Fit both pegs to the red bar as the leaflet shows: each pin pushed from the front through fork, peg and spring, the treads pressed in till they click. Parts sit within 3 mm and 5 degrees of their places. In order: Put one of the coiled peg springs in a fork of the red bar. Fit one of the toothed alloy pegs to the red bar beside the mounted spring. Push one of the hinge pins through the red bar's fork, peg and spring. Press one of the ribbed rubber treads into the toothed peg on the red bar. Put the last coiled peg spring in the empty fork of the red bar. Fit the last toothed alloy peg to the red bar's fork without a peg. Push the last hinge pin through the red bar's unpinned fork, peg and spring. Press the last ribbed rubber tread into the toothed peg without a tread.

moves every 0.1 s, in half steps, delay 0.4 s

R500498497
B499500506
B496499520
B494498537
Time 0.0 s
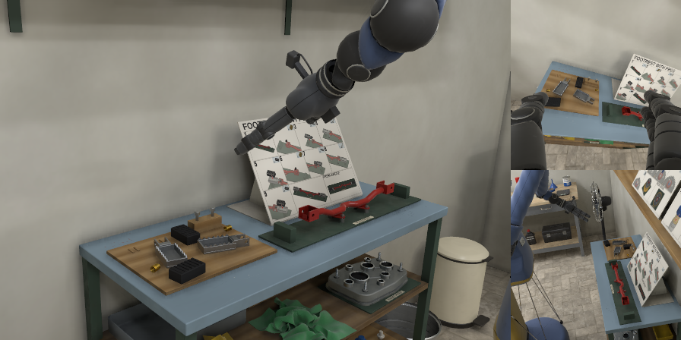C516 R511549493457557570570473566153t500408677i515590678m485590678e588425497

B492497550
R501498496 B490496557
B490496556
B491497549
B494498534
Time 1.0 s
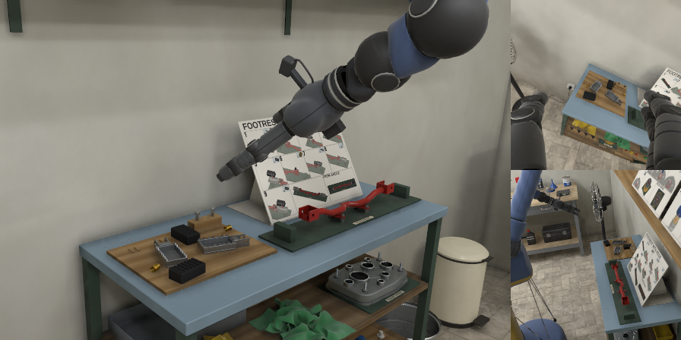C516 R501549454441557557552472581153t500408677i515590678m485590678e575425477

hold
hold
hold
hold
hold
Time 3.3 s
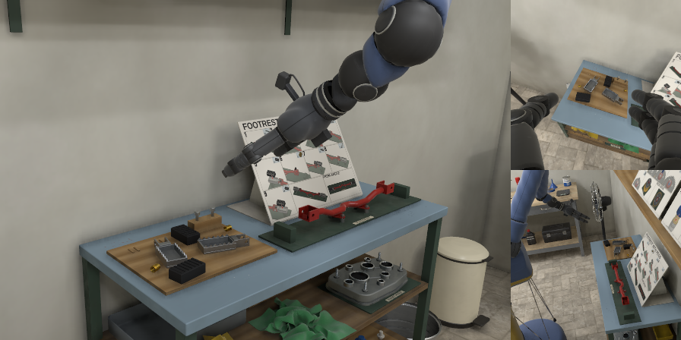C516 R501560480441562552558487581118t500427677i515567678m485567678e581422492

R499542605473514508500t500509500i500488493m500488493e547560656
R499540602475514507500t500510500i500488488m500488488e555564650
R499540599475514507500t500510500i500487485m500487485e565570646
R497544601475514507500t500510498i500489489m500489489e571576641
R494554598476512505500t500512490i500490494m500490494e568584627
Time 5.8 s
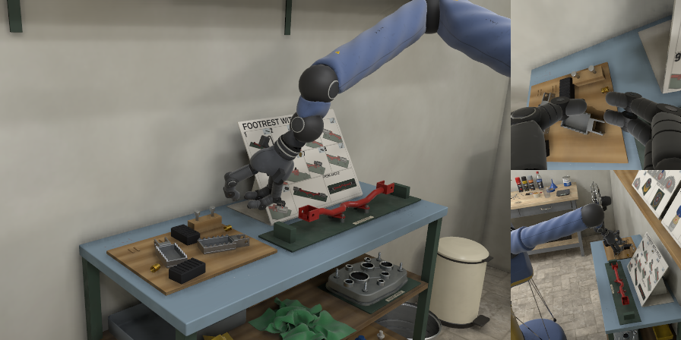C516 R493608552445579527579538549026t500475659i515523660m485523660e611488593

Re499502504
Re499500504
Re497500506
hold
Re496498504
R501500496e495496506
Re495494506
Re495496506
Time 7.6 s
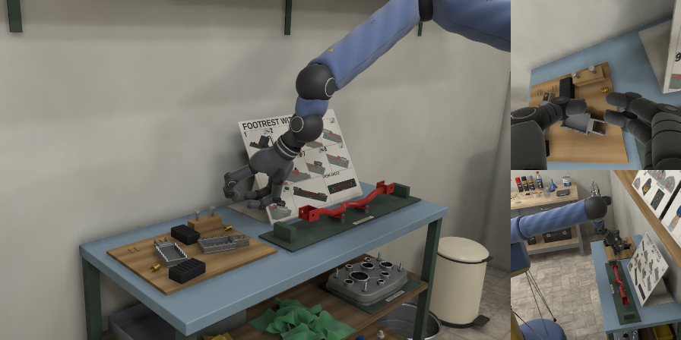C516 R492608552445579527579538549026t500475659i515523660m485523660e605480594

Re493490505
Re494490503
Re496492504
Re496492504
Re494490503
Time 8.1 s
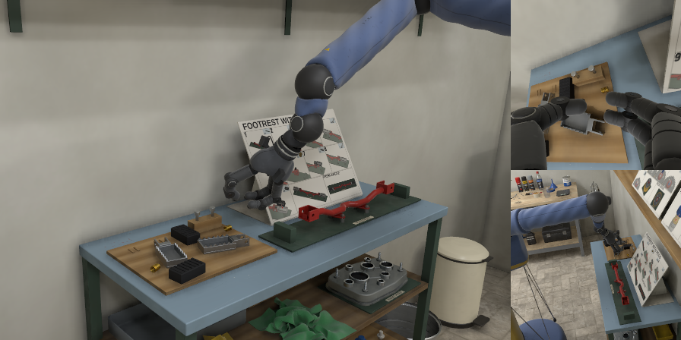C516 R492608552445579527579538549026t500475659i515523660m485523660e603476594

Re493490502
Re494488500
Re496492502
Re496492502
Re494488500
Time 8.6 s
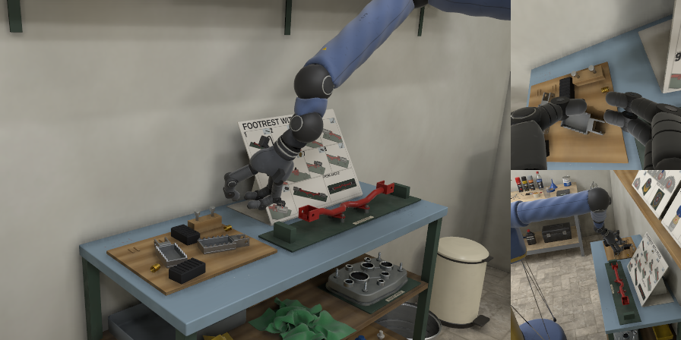C516 R492608552445579527579538549026t500475659i515523660m485523660e599472594

Re493490499
Re496490499
Re496490499
R501494496e496488499
Re496492499
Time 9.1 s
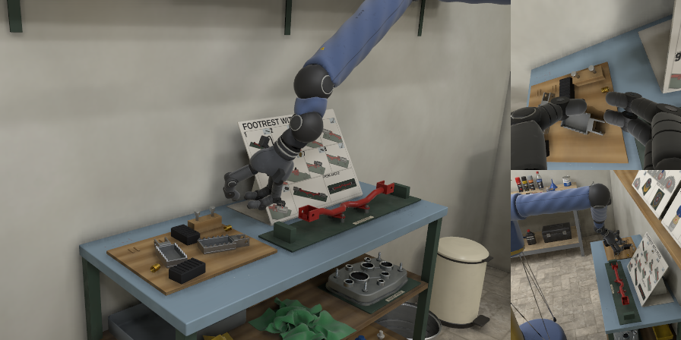C516 R492608552445579527579538549026t500475659i515523660m485523660e596468593

Re496494499
Re499494499
Re499494499
Re497496497
Re499498501
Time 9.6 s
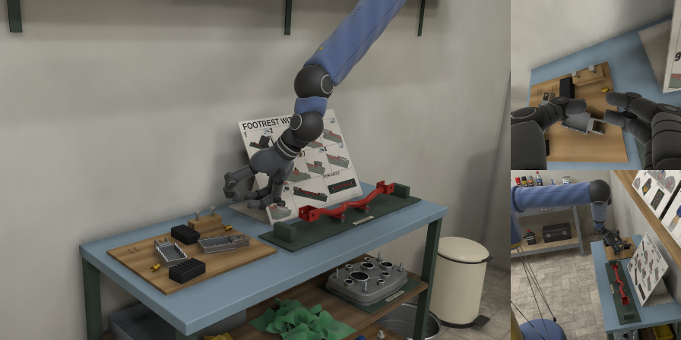C516 R492608552445579527579538549026t500475659i515523660m485523660e594465593

hold
Re499498499
hold
hold
hold
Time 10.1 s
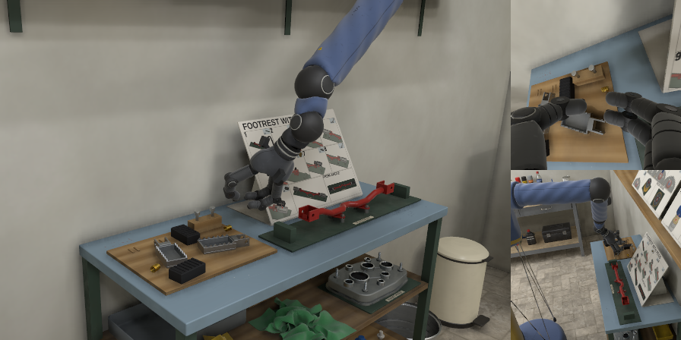C516 R492608552445579527579538549026t500475659i515523660m485523660e593463592

hold
hold
R494504503497500494500e509516505
R485516511492502488500e513536506
R479520516488502475500e506546500
R481522518481500464500e487532491
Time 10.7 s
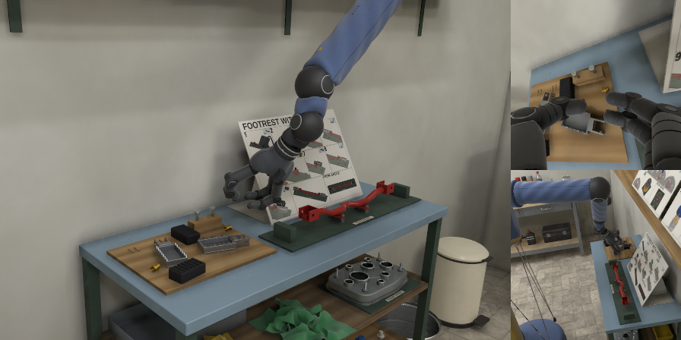C516 R492608552445579527579538549026t500475659i515523660m485523660e593462592

R477522519477500454500e453514471
R475524518474502446500e420510448
R478526515475502450500e412514439
R483532509478502458500
R490538505488502475500
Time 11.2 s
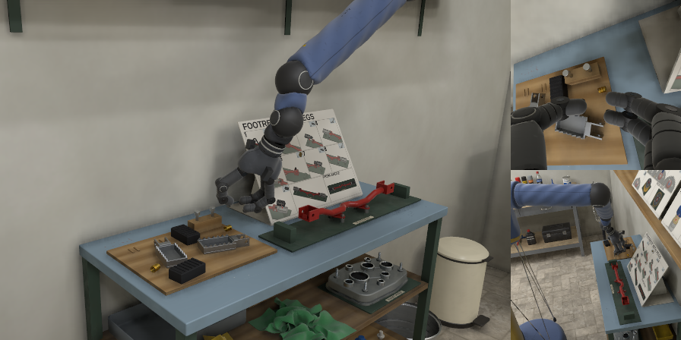C516 R489614556464592517586525545026t500475659i515523660m485523660e590470590

R497544500
R503536500500500497500
R501524499
R500510497
hold
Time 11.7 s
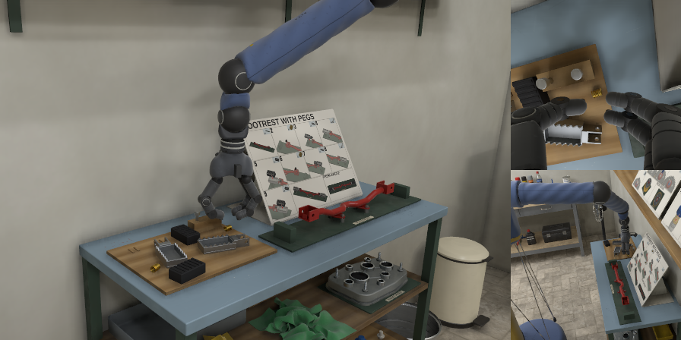C516 R485625559499600500591501541026t500475659i515523660m485523660e574477577

hold
hold
hold
hold
hold
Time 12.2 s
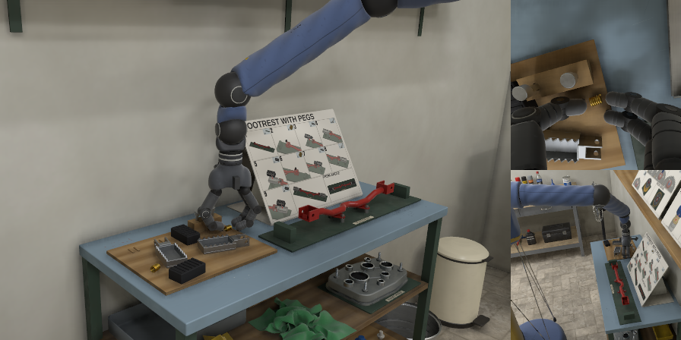C516 R485630559500600500591501541026t500475659i515523660m485523660e572480575

R501496499
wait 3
R503500497503498500500
R504504496503492500500
R503504494500490500500
hold
R500498497
hold
hold
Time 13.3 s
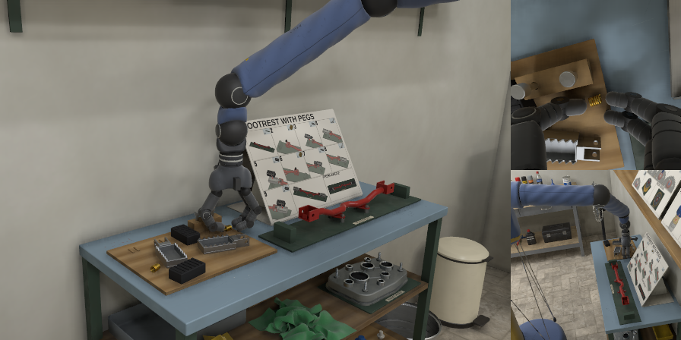C516 R485631559500600501590500544026t500475659i515523660m485523660e572480575

hold
Rt500505500i500495500m500495500
hold
R501498499t500505500i500495500m500495500
Rt500503500i500495500m500495500
Rt500503500i500495500m500495500
Rt500498500i500501500m500495500
Rm500495500
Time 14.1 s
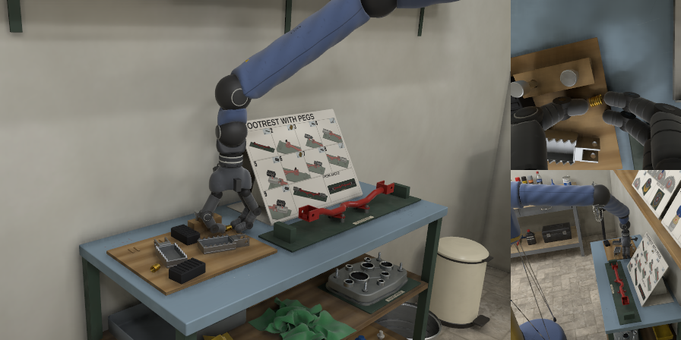C516 R485631559499600500589500546018t500479659i515519660m485519660e572480575

Rm500495500
R500500497m500495500
Rm500495500
R503498497t500503499i500498499m500500499
Rt500505498i500496499m500500499
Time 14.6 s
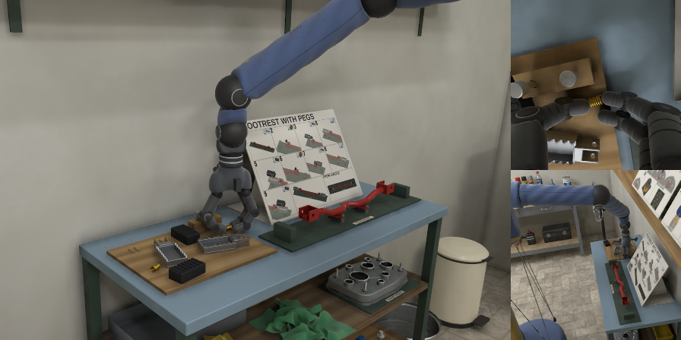C516 R485631559499600500589500546014t500479659i515519660m485512660e572480575

Rt500507498i500495499m500499499
R500498497i500496499m500498499
Ri500496499m500498499
Ri500495498m500498499
R501500499t500503499
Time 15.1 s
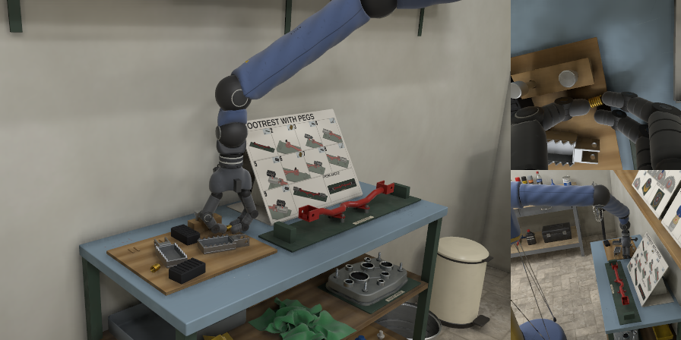C516 R485632559499600500589500546009t500482658i515517659m485509659e572480575

Ri500494498
Ri500495499m500499500
hold
hold
R501498496
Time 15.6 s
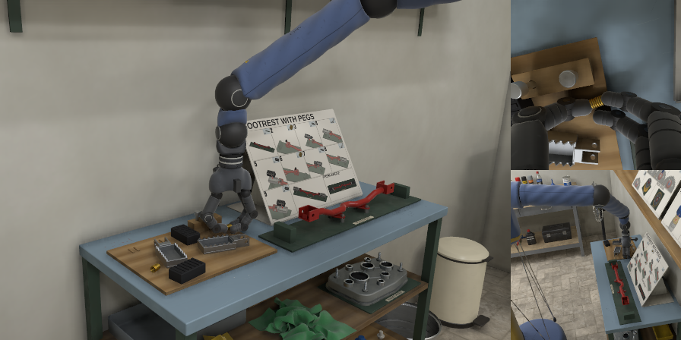C516 R485632559499600500589500546006t500484658i515517659m485506658e572480575

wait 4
R501494496500496500500
R500490494500488500500
R500492494500476500500t500504498i500494497m500499500
R501494496500464500500
R501494499500454500500
R500494497500448500500e491496492
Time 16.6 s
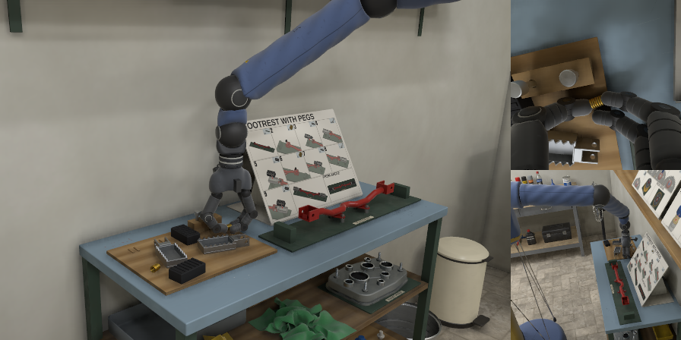C516 R485631558500600500588500548006t500484658i515517660m485505658e572479574

R501496496500446500500e494508495
R503498497500448500500
R503498497501456501500e497510497
R501496496501464501500e504518501
R501502496500476500500
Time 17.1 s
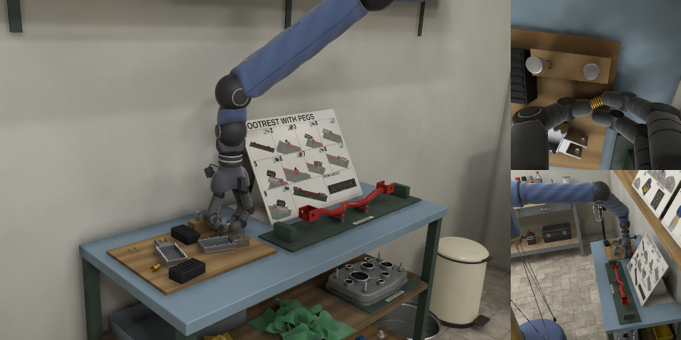C516 R485631558500600500562500579005t500484658i515517660m485504658e570476573

R500506494500488500500
hold
hold
Rt500503499i500495498
Rt500501500i500498500
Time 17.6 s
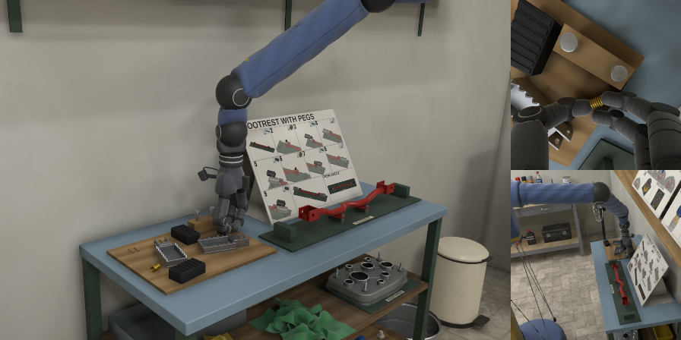C516 R485632558499600500531500595005t500484658i515517660m485504658e570477573

Rt500499500i500501500m500501500
Rt500498500i500502500m500502500
Rt500497500i500504500m500504500
Rt500496500i500505500m500505500
Rt500492501i500508500m500514501
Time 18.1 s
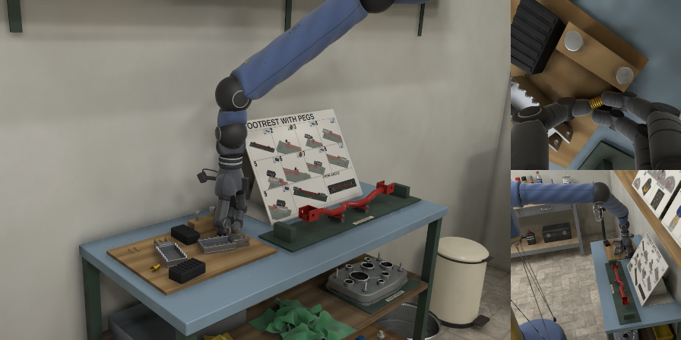C516 R485632557499600500531500595006t500483658i515517660m485505658e570477573

Rt500492502i500508501m500513502
Rt500493502i500507501m500510502
Rt500495501m500505501
R503496497
R503480497
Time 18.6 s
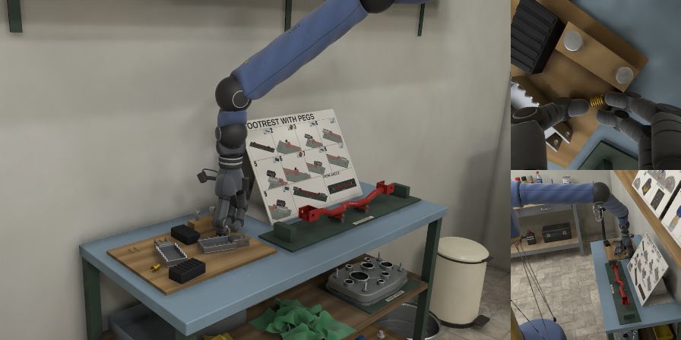C516 R485632557499600500531500595023t500476658i515525660m485517659e570477573

R500460497500504500500t500503500i500496500
R500450497502520504500t500505500i500495500
R501448496505538510500i500495500
R504450496505550515500t500502499i500499500m500499500
R505454494504556520500t500504497i500497498m500496498
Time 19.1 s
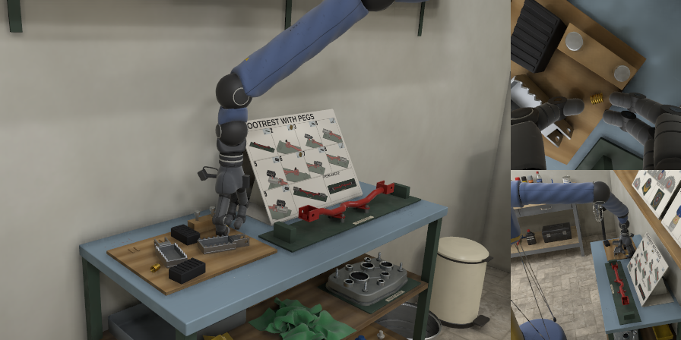C516 R485628557499600500532500595031t500472659i515528660m485522660e571475575

R505458494502552518500t500500499i500499499m500499499
R504464493501542514500t500502499i500496499m500498499
R505478488499532510500t500499501i500499501m500503501
R505490486497520506500t500499501
R504494490500510503500m500502501
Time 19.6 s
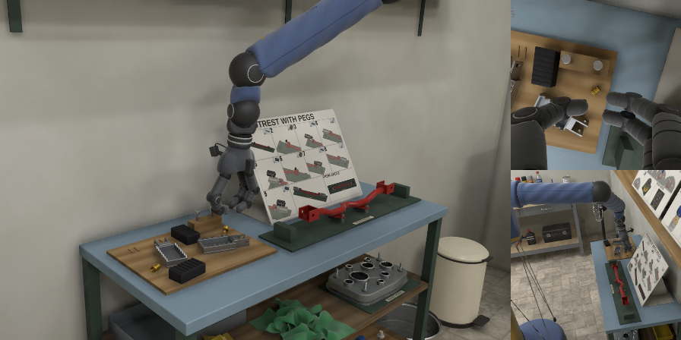C516 R486616557487599506567504574022t500478657i515523659m485520659e580471583

hold
R501496499500500500500
hold
R501500499
R497508500498494496500
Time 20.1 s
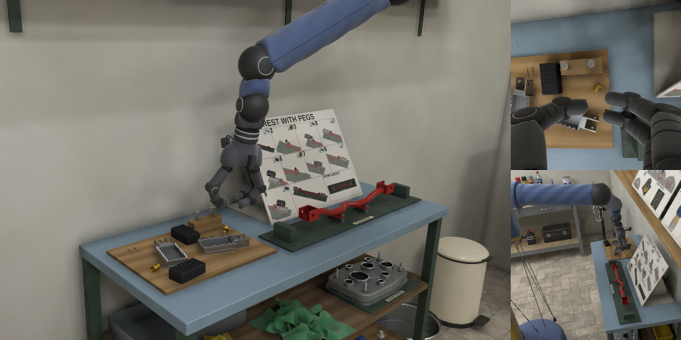C516 R486612555482598509581509558023t500477658i515522660m485522660e586472587

R493516505497490492500
R492524506495482487500
R492528506495476482500
R495532506493476480500
R494536503494478483500
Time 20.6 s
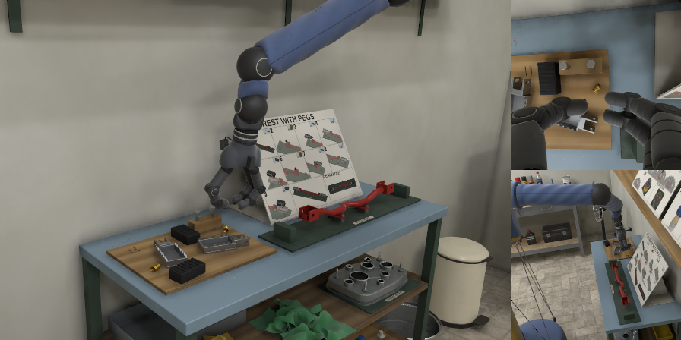C516 R486615556485599507579508561023t500477658i515522660m485522660e584473585

R499540501497486489500
R501538499
R503530497
R503520497
R500508497
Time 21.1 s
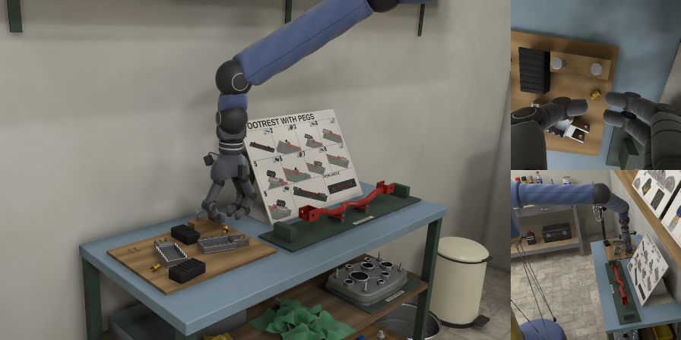C516 R484625558500600500566500575023t500477658i515522660m485522660e574478576

hold
hold
hold
R501490496
R501484499500502500500
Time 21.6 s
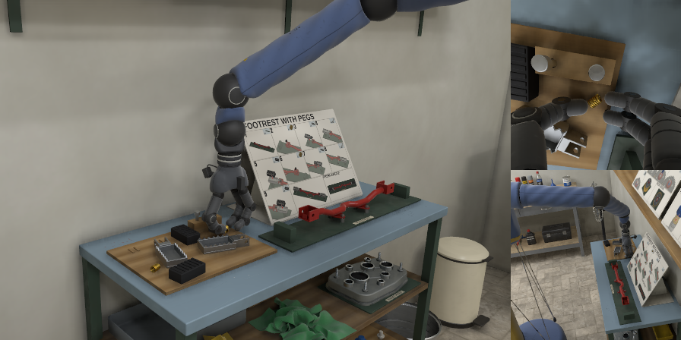C516 R484631558500600500566500575023t500477658i515522660m485522660e572482575

R497480503500516500500
R492482506500528500500
R490496508500530500500
R493510507500526500500
R497514503500514500500
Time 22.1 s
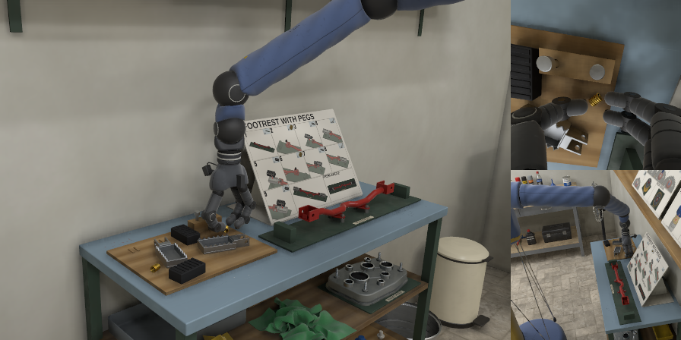C516 R484628558500600500570500572023t500477658i515522660m485522660e573481575

R501510499
R501504496
R500498497501500501500
hold
hold
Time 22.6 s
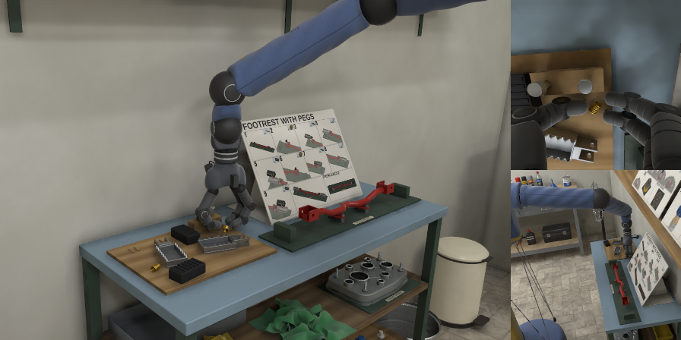C516 R482630560500600499582500558023t500477658i515522660m485522660e573485575

hold
R503500497501502499500
R503502497
R501502499
R501500499
hold
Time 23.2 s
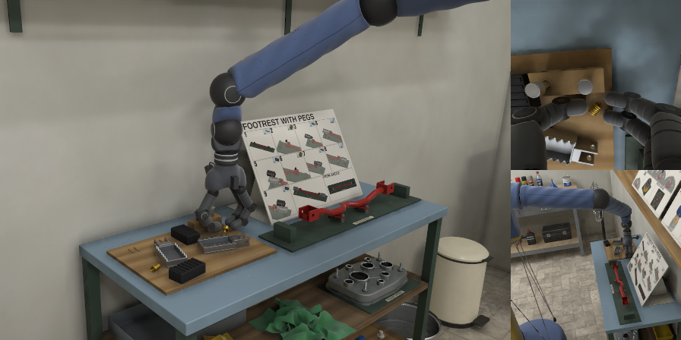C516 R482631560500600500582500557023t500477658i515522660m485522660e573485574

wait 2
Rt500505500i500495500m500495500
hold
Rt500505500i500495500m500495500
Rt500503500i500495500m500495500
Rt500503500i500495500m500495500
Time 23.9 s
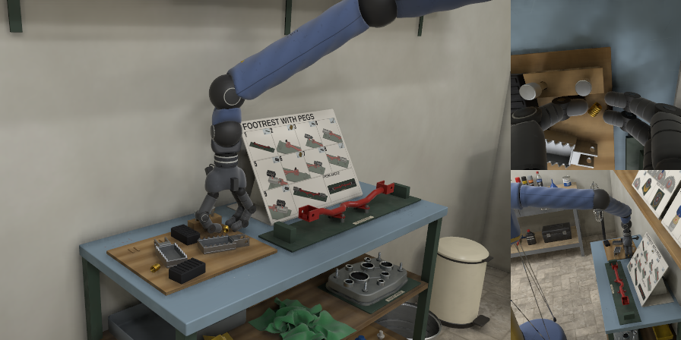C516 R482632560500600500582500557023t500477658i515522660m485522660e573485574

Rt500503500i500495500m500495500
Rt500498500i500495500m500500501
R500498497t500498500i500495500m500501500
Ri500495500
Rt500503499i500500499m500497499
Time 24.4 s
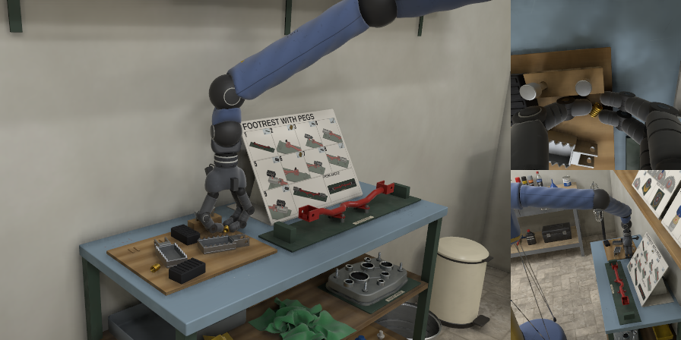C516 R482632560500600500582500557009t500483658i515514660m485514660e573485574

Rt500505498i500500498m500495498
R503500497t500507497i500498498m500494498
Ri500498499
Rm500495498
Rt500503499i500499500m500494498
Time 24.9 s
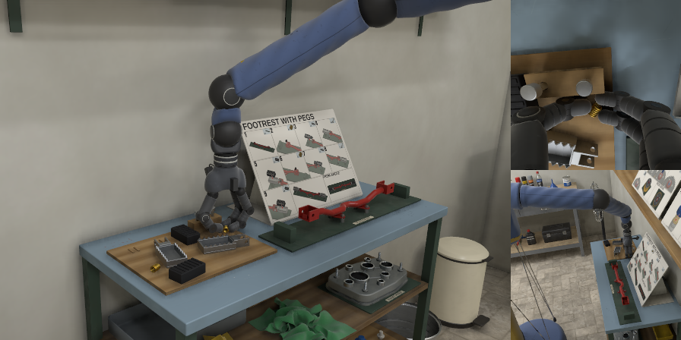C516 R482632560500600500582500557006t500483658i515508659m485514660e572486574

hold
Rt500504499
hold
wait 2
R501480499
R503460497
